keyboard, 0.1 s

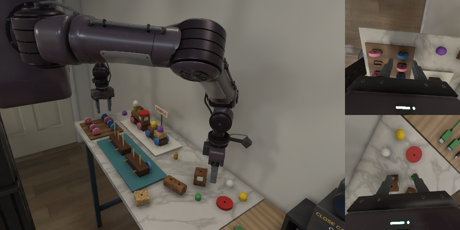R 164 516 627, 0 100 -1, -21 0 -98, 57. L -351 531 1140, -1 100 -1, 82 1 58, 50. Base. Camera 604, 2 43 90, 100 -4 0

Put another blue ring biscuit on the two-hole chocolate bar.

L> f7 x4
